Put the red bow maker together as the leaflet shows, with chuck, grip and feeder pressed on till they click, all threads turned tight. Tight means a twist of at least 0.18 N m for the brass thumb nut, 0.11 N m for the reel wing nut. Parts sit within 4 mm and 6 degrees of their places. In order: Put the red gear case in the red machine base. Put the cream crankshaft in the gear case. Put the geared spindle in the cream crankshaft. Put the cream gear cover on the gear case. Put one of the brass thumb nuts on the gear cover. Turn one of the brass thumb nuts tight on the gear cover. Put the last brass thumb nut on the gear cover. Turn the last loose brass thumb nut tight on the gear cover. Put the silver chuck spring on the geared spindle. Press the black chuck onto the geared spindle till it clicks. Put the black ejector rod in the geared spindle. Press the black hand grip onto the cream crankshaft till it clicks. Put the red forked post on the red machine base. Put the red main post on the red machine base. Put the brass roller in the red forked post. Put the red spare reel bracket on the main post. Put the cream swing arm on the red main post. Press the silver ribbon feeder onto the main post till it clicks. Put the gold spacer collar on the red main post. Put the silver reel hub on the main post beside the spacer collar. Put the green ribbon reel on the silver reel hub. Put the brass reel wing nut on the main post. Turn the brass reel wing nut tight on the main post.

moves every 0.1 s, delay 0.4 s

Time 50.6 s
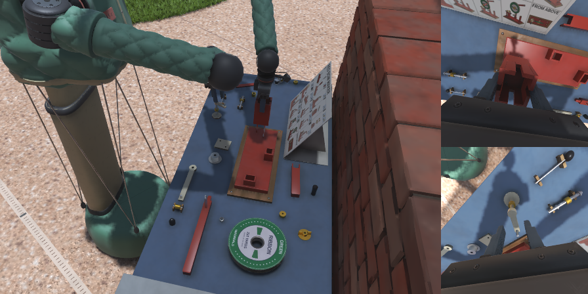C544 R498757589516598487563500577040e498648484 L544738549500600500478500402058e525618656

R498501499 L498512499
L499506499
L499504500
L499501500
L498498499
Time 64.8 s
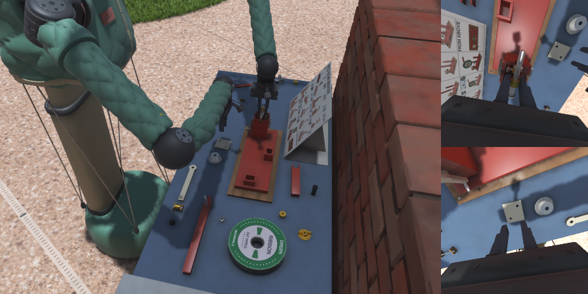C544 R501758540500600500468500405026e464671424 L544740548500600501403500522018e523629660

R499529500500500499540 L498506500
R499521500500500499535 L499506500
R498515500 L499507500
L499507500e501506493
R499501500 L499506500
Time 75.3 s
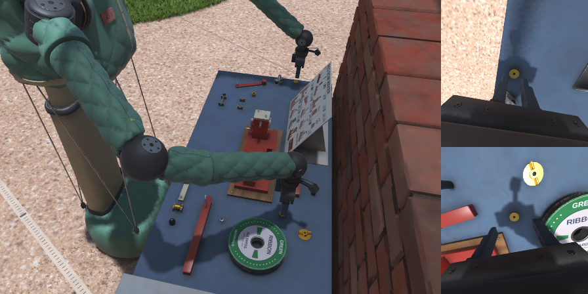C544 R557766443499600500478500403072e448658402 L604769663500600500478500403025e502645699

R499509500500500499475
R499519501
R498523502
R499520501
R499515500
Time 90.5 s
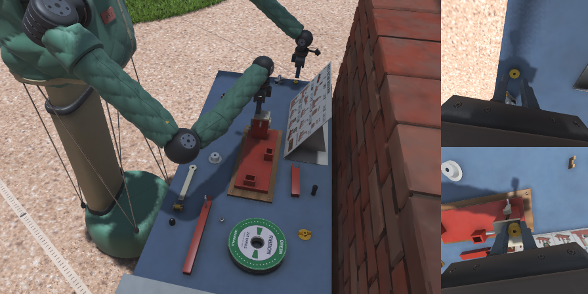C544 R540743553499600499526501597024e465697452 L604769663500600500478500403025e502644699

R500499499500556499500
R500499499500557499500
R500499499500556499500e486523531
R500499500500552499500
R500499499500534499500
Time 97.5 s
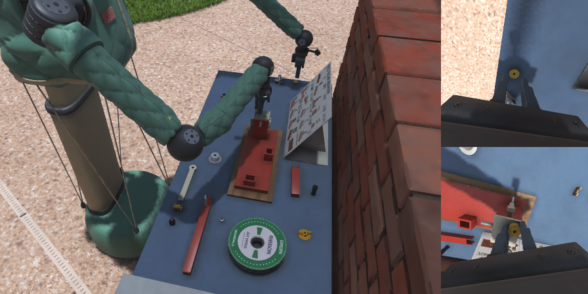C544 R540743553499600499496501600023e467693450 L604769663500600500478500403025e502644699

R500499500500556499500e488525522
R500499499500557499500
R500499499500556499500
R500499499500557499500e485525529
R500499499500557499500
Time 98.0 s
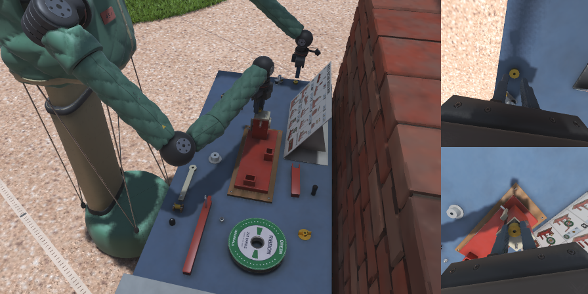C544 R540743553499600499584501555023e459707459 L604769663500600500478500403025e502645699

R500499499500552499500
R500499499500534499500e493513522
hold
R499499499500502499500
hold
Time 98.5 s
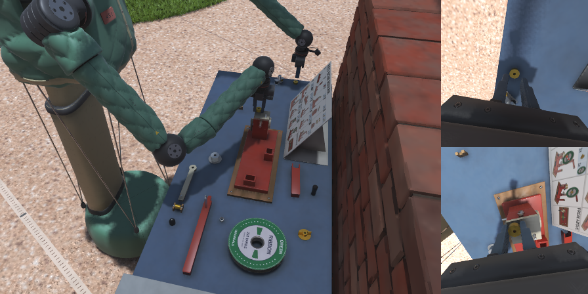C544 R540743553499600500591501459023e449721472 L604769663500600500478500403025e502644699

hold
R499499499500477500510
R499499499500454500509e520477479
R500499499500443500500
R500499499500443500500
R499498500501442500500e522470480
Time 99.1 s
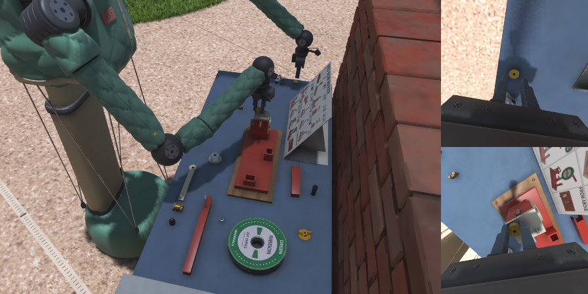C544 R540743553500600500586500449023e448722473 L604769663500600500478500403025e502645699

R498498499501443500500
R498497499500443500500
R498498500500445500500e520472488
R499498500501444501500
R499498499500445501500
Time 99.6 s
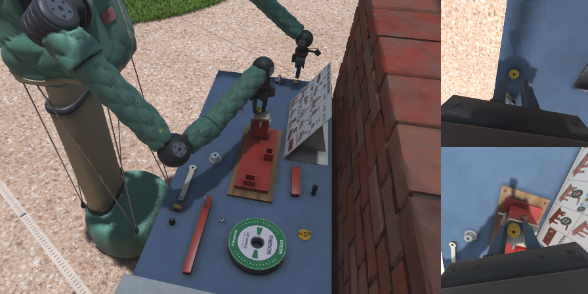C544 R541743553500600499592500539032e457710460 L604769663500600500478500403025e502645699

R499498499500444501500
R499498500501444500500e517474495
R499498499501444500500
R498498499500444500500
R498498499500443500500
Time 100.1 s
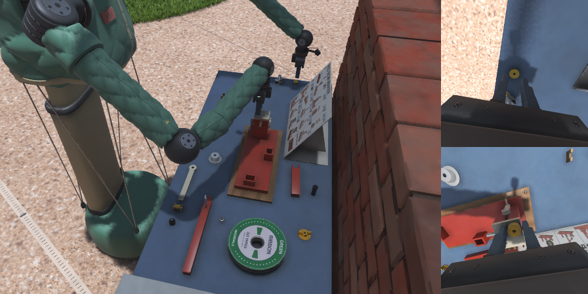C544 R540743553500600499504501600032e467693450 L604769663500600500478500403025e502644699

R499498500500443500500
R499498499500444500500e514477501
R498498500500444501500
R499498499500444501500
R499499500500443500500
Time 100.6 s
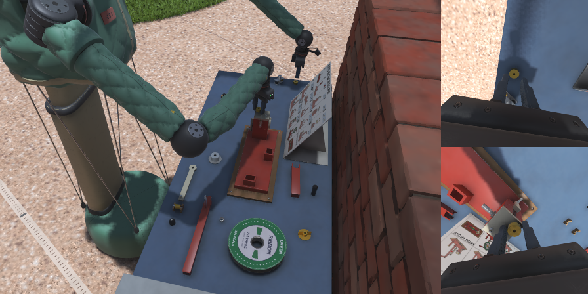C544 R540743553500600500423500563032e472683446 L604769663500600500478500403025e502644699

R499498499501443500500
R498498499501444500500e511481504
R499498499500443500500
R499498500500444500500
R498499500500444500500
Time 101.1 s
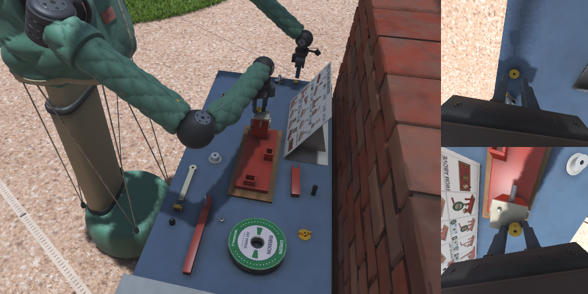C544 R541743553500600499406500466032e477671445 L604769663500600500478500403025e502644699

R499498499500445500500
R498498499500443500500e509485507
R499498499501444500500
R499499499500443500500
R499498499500448500500
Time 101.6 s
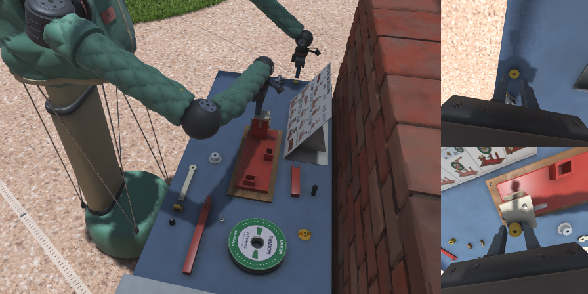C544 R540743553500600499491499400032e482660444 L604769663500600500478500403025e502644699

R499498500500467500500
hold
hold
hold
R498498499500523500487e501507506
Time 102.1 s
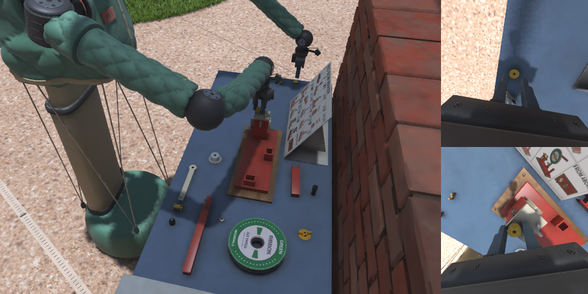C544 R540743553500600500573500432032e484653445 L604769663500600500478500403025e502644699

R498498499500546500500
R499499499500556500500
R499499499500555500500e497518506
R498499500500556500500
R499498500500557499500
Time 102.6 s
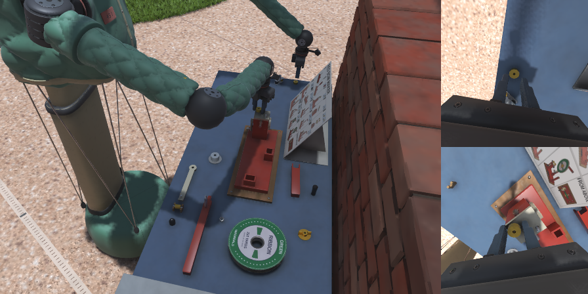C544 R540743553500600500565500424032e484655444 L604769663500600500478500403025e502644699

R498499500500556499500
R498499500500557500500e496519507
R498499500500556500500
R499499501500555500500
R499499501500557500500
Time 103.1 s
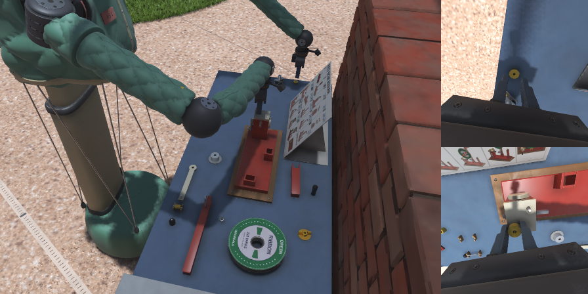C544 R541743553500600500479500402025e481661444 L604769663500600500478500403025e502644699

R499499501500556500500
R499499501500557500500e494521510
R499499501500555499500
R500499501500555499500
R500499501501556499500
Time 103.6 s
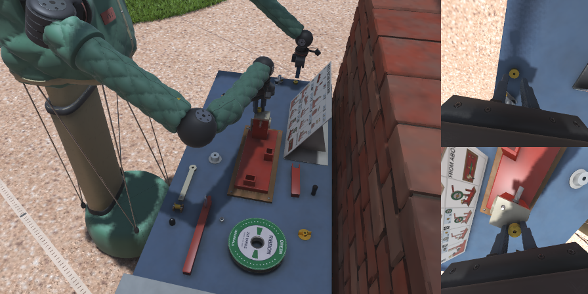C544 R540743553500600499405500467024e477671444 L604769663500600500478500403025e502644699

R500499501501556499500e492523512
R501499501500556499500
R501499501500557499500
R501499501500556499500
R501499500501557499500e490525516
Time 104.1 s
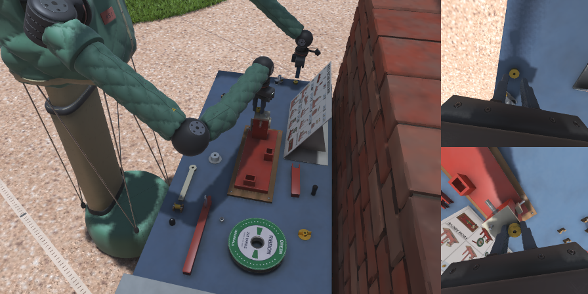C544 R540743553499600499424500565024e472683446 L604769663500600500478500403025e502644699

R501499500501556499500
R501499500500557499500
R501499500500556499500e488524520
R501499499500556499500
R501499499500556499500
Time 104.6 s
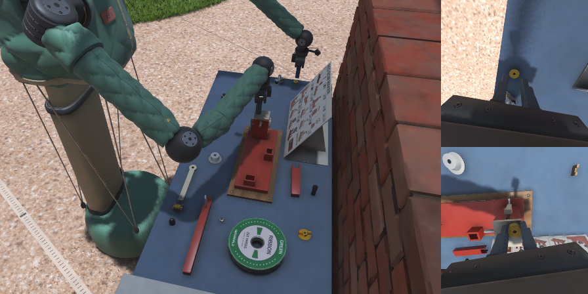C544 R540743553499600499515501599024e466695451 L604769663500600500478500403025e502645699

R500499499500557499500e487526526
R500499499500557499500
R500499499500557499500
R500499499500553499500e487521531
R500499500500534499500
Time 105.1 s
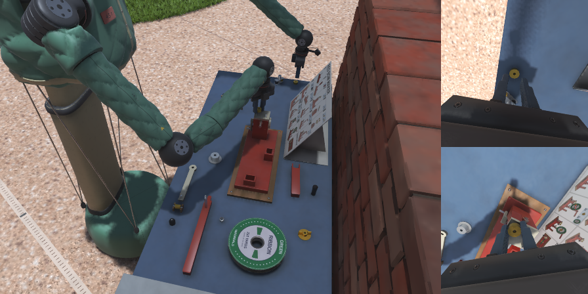C544 R540743553499600500596501528025e456712462 L604769663500600500478500403025e502645699

hold
R500499500500502500500
hold
hold
R500499499500478499510
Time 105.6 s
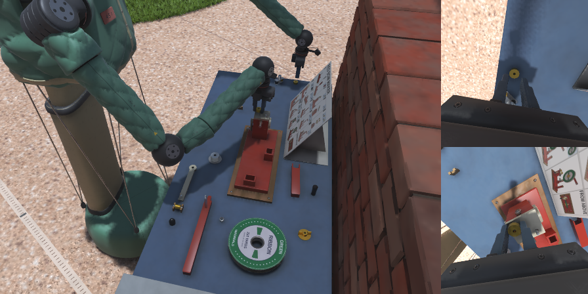C544 R540743553500600500586500449024e449721472 L604769663500600500478500403025e502644699

R500499500500457500508e519479481
R500499499500447500500
R500499499500447500500
R498498500501448500500e520473482
R498498499501448500500
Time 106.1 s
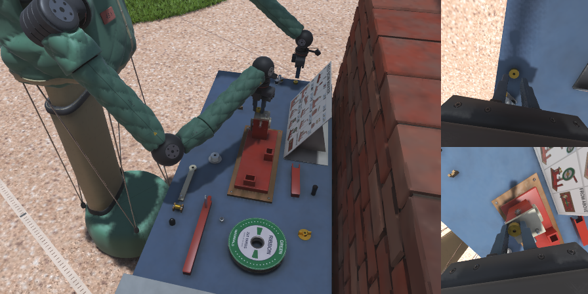C544 R540743553500600500590500457024e450720471 L604769663500600500478500403025e502645698

R498498499500448500500
R498498499500448500500
R499498500501447501500e519473491
R499498499500447501500
R499498499500449500500
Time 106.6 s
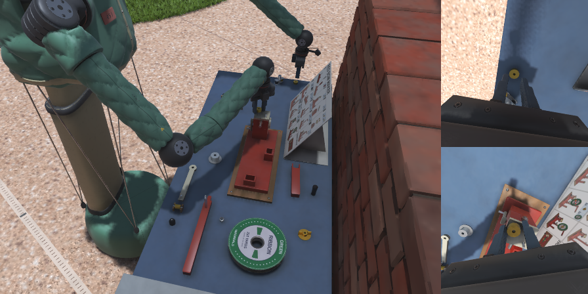C544 R540743553500600500582500557032e460705456 L604769663500600500478500403025e502644699

R499498500501448500500
R499498499501449501500e515476496
R499498499500449500500
R499498499500447500500
R498498500500447500500
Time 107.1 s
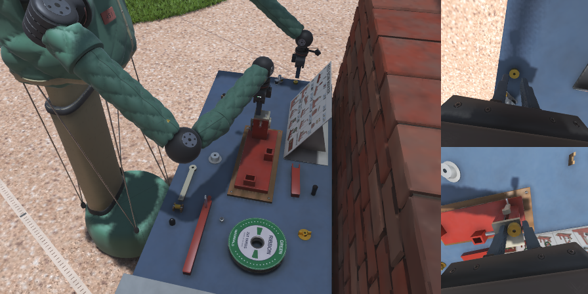C544 R540743553500600499500501600032e467692450 L604769663500600500478500403025e502644699

R499498500500449500500
R499498500500449500500e513479501
R499498499500449501500
R499498499500449501500
R498499499501448500500
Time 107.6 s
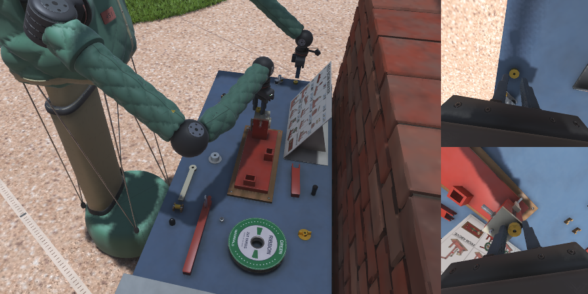C544 R540743553500600499424500565032e472682446 L604769663500600500478500403025e502644699

R498498500501451500500
R498499499500469500500
R499498499500488500500
hold
hold
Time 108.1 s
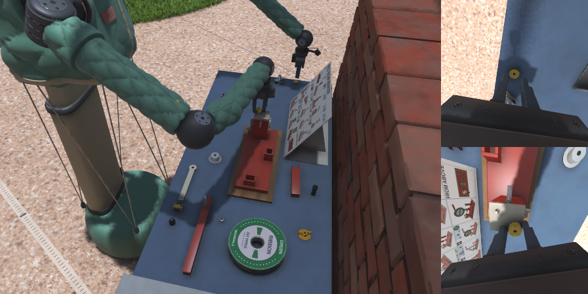C544 R540743553500600500405500469032e477670444 L604769663500600500478500403025e502644699

R499499500500523500485e501507508 L497508499500500499522
R499499500500546500500 L496518500
R498499500500556500500 L497522500e510521478
R500499500500558499500 L499519500500499500500
R500499500500557499500 L499513500
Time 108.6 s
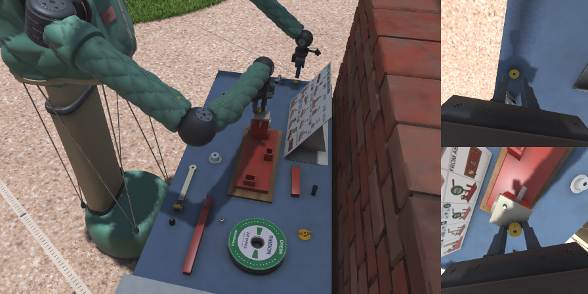C544 R540743553500600500413500451032e478669444 L604769663500600500478500403025e502644699

R500499500500558499500e493523511 L498510500500500500500
R500499500500558500500 L498505499
R500499500500557500500
R500499500500558499500
R500499500500557499500e490524514
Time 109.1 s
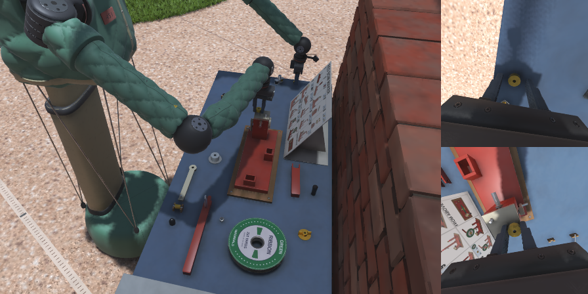C544 R540743553500600499414500551024e473681446 L603780663500600500478500402047e503651695

R499499500500556499500
R499499500500557499500
R499499500500558499500e488526518
R499499500500557499500
R499499500500557499500
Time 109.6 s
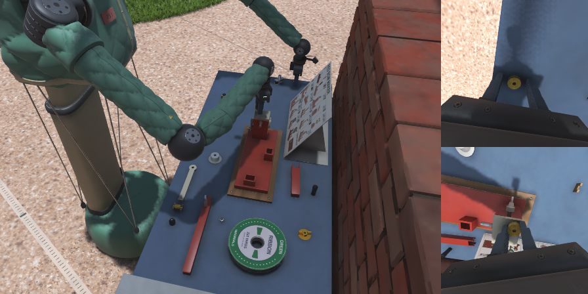C544 R540743553499600499499501600023e467694451 L603781663500600500478500402047e503651694

R499499500500554499500e488524522
R499499500500535499500
hold
R499499500501504500500
hold
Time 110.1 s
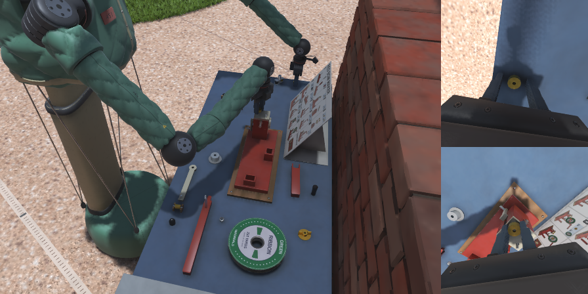C544 R540743553500600499585501552023e459707458 L603781663500600500478500402047e503651694

hold
R499499500500515500500
R499499500500528500500
R499499500500522500500
R500499500500510499504
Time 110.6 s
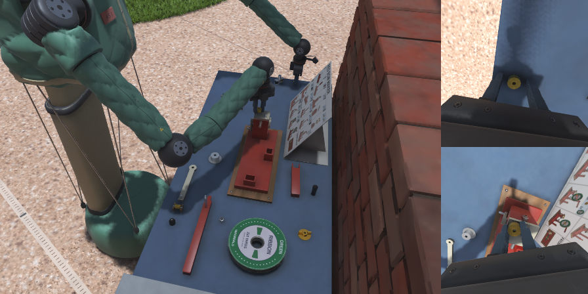C544 R540743553500600500594500534023e457709459 L603781663500600500478500402047e503651694

hold
hold
hold
hold
R500499500500500500510 L499498500500500500460
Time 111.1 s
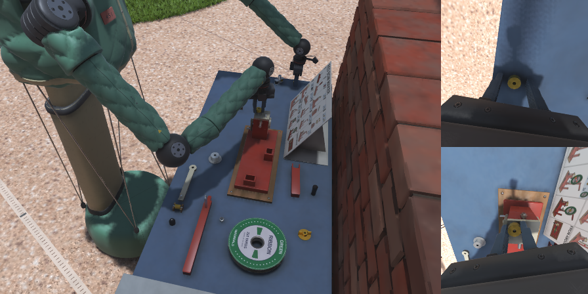C544 R540743553500600500600500508024e455713463 L603781663500600500478500402047e503651694

R500499500500500500507 L499498500500500500460
L498497499500500500460
R498498499 L498497499500500500476
hold
hold
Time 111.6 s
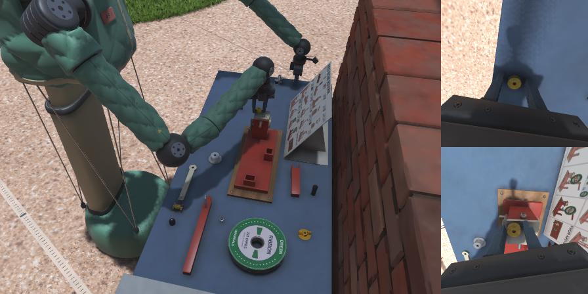C544 R541743553499600500600501508034e455713463 L603781663500600500478500402033e503651694

R499492500 L499491500
R499482500500501500500 L499480500500499499500
R494478491500503500500e505493495 L495468495500494499500
R486483473500505500500e495494478 L487462483500488500500
R481493457500505500500e489489458 L481460471500484500500
